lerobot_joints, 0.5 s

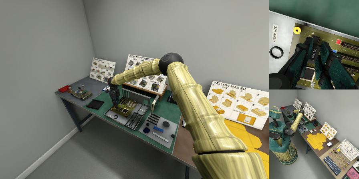R joints 108 9 48 76 -59 -59 1, 855 37 81, -1 0 -100, 77 -63 0, 16. Torso joints 722. Base. Head -10 35. Camera 138 -14 727, 81 -14 -58, -17 -98 0
{"j1.pos": 107.9, "j2.pos": 8.7, "j3.pos": 47.6, "j4.pos": 76.1, "j5.pos": -58.8, "j6.pos": -59.2, "j7.pos": 0.9, "grip.pos": 15, "t1.pos": 721.9, "forward.pos": 0.0, "left.pos": 0.0, "turn_left.pos": 0.0, "pan.pos": -10.0, "tilt.pos": 35.1}

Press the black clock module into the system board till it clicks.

{"j1.pos": 106.6, "j2.pos": 7.9, "j3.pos": 47.0, "j4.pos": 75.2, "j5.pos": -59.5, "j6.pos": -58.0, "j7.pos": 0.7, "grip.pos": 6, "t1.pos": 722.2, "forward.pos": 0.3, "left.pos": 0.0, "turn_left.pos": 0.0, "pan.pos": -9.9, "tilt.pos": 35.0}
